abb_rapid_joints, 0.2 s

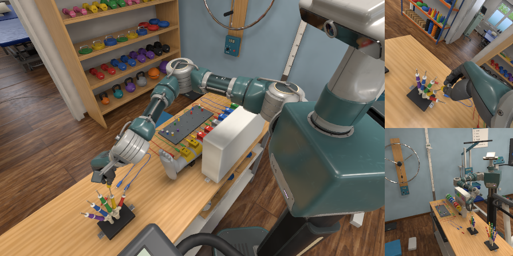R joints 89 39 -98 106 45 -83 106, 601 -101 1015, 13 9 -99, 86 -50 7, 3, tips 15 38 124, 21 55 125, 4 58 126, -13 50 122, -27 53 109. Torso joints 751. Base. Camera 340 265 1577, -4 -73 -68, -100 6 -1
MoveAbsJ [89.1,38.8,-97.8,106.4,44.6,-82.9,106.0], vmax, fine, tool0;
g_MoveTo 3.4;
Set_thumb [15.3,38.0,124.2];
Set_index [21.3,54.7,125.2];
Set_middle [4.0,58.3,125.6];
Set_ring [-13.0,50.3,122.1];
Set_little [-27.2,52.7,109.4];
Set_torso [750.5];
Set_base [0.0,0.0,0.0];

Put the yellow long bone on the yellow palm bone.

MoveAbsJ [85.7,37.6,-98.8,104.4,41.1,-81.0,107.5], vmax, fine, tool0;
g_MoveTo 1.7;
Set_thumb [15.3,37.0,124.2];
Set_index [21.3,55.7,125.2];
Set_middle [4.0,59.3,125.6];
Set_ring [-13.0,50.2,122.1];
Set_little [-27.1,52.7,109.4];
Set_base [-0.2,-0.1,0.0];
